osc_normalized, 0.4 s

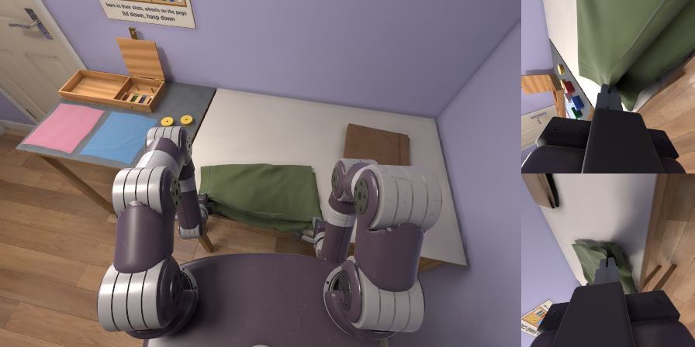R 338 -202 817, 76 -3 -65, -64 6 -76, 3. L 433 216 817, 76 6 -64, -65 2 -76, 4. Base. Head 0 58. Camera 11 0 1663, 53 0 -85, 0 -100 0

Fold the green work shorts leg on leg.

[-0.029, -0.014, -0.005, -0.015, -0.009, -0.008, 0.95, -0.012, 0.000, -0.004, 0.000, 0.000, 0.000, 0.96, 0.000, 0.000, 0.000, 0.000, 0.000]
